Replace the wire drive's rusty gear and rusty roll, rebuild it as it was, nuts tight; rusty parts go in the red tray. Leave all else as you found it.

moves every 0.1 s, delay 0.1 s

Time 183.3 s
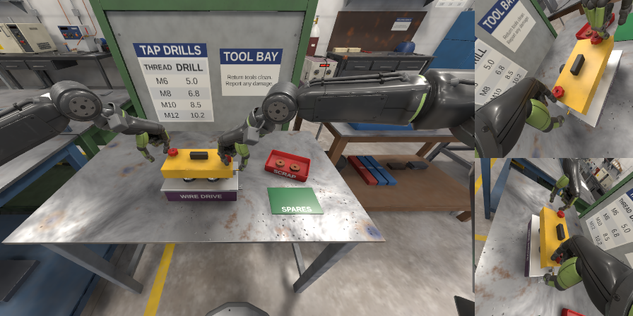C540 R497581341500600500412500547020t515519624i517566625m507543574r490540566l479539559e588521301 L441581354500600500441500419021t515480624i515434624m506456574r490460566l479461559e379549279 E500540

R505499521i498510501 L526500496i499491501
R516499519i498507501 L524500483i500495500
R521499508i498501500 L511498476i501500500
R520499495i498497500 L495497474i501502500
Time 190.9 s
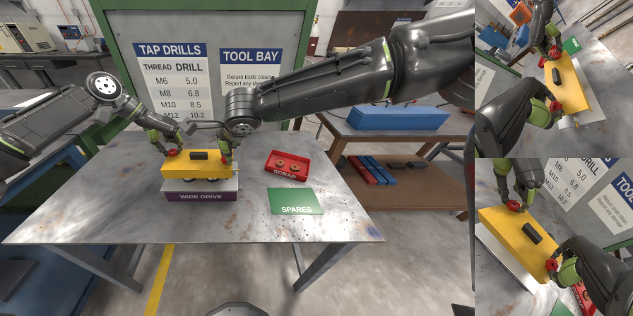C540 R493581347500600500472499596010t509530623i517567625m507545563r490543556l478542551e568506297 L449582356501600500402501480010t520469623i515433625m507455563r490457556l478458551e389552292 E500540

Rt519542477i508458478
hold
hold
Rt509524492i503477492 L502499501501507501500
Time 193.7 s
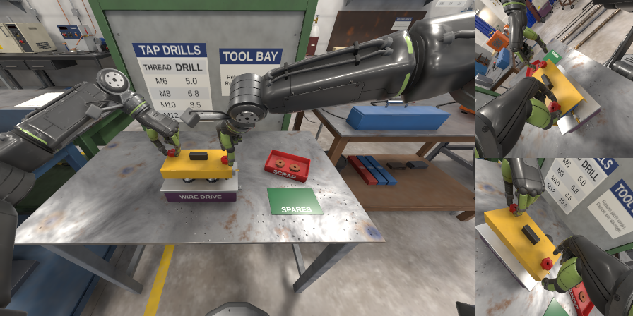C540 R494575346500600500468500595037t515511624i515582625m506544574r490540566l478540560e573506296 L448582355501600498401501515009t516469623i517434624m507455563r490457556l478458551e395553298 E500540

R528474479500494500500t500493500i500508500m500500501r500500501 L501497499t500503500i500496500
R538482472500493500500e544498477 L501490499t499513500i500489500m500501503r500501502l500501501
R542490469500493500500t500494500i500506500e548503474 L501482499501499501500t498507500i499496500m500501505
R542495469500493500500t500493500i500506500e548509474 L497476494501495501500t499512500i499491500m500500506r500502506l501502505
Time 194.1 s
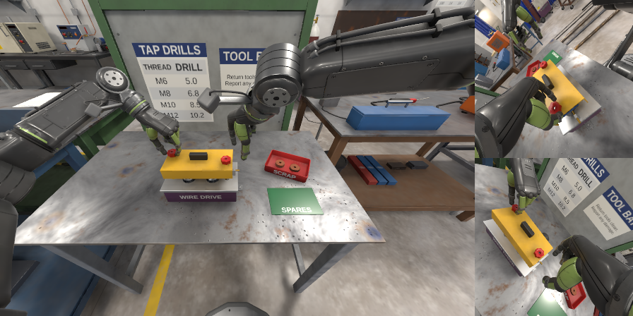C540 R505565338500600500461500592036t515512624i515583625m506544574r490540566l479539559e587504288 L448580355501600498401501515017t516474624i516429625m507456563r490457556l478458551e395552298 E500540

R539496471500493500500t500495500i500504500e544513474 L491473489500490500500m500500506r500501504l501501504
R530496477500494500500t500493500i500506500e534513479 L487480485500485500500m500500506
R519497484499496499500 L486490484500483500500t500504501i500497501r500500502l500500502
R509499492499498499500 L484495484500483500500m499500503
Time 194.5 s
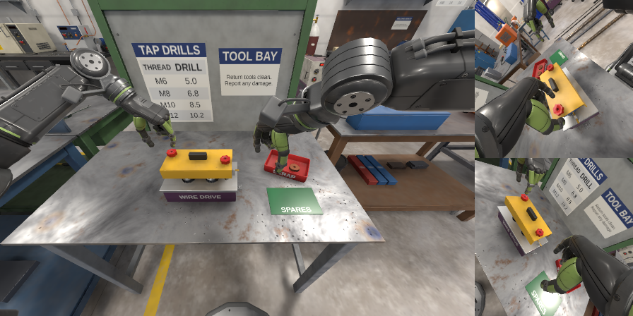C540 R521563326499600501452499588046t515505624i515588625m506544574r490540566l479539560e605509276 L444571351500600499400500501032t515485624i515420625m507456571r490459561l478460555e390549293 E500540

L484495484500483500500t500503500i500498500r500500502l500500502
L485495484500483500500r500500502
L486495483500483500500t500503500i500497500r500500502l500500502
L486495483500483500500r500500502
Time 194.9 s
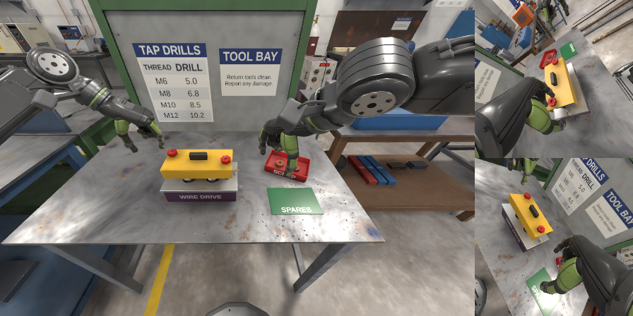C540 R523563324500600500451500587049t515503624i515590625m506544574r490540566l479539560e608510275 L438569345500600500403500474037t515489624i515418625m506456574r490459564l478460557e381549282 E500540

L486494483500483500500t500503500i500497500
L486494483500483500500r500501501l501500501
L486495484500483500500t500503500i500497500
L486495484500483500500
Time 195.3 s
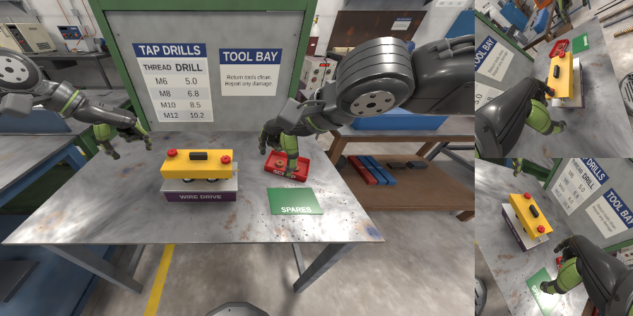C540 R523563325500600500451500587049t515503624i515590625m506544574r490540566l479539560e608510275 L431567338500600500414500450041t515492624i515415625m506456574r490459565l478460559e374550270 E500540

L486494484500483500500t500503500i500497500
L486494483500483500500
L486495483500483500500t500503500i500498500
L487495484500484501500
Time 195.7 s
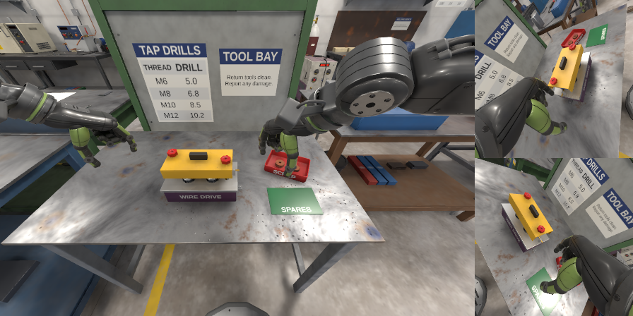C540 R523563325500600500451500587049t515503624i515590625m506544574r490540566l479539560e608510275 L424565331500600500430500429046t515495624i515411625m506456574r490460566l479460559e370551260 E500540

L489495486500485501500i500498500
L492496490500489500500
L494497493500493500500
hold
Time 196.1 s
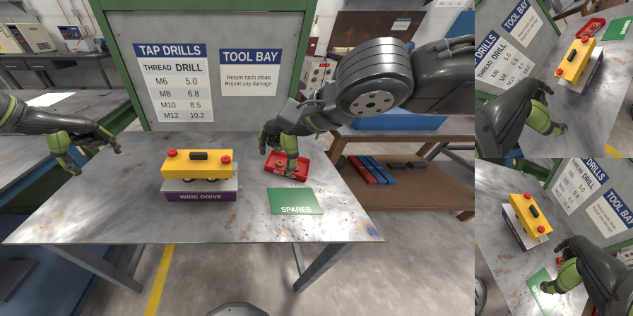C540 R523563325500600500451500587049t515503624i515590625m506544574r490540566l479539560e608510275 L419563326500600501447500415049t515497624i515409625m506456574r490460566l479460559e368552252 E500540

L500499499500499500500
hold
hold
hold
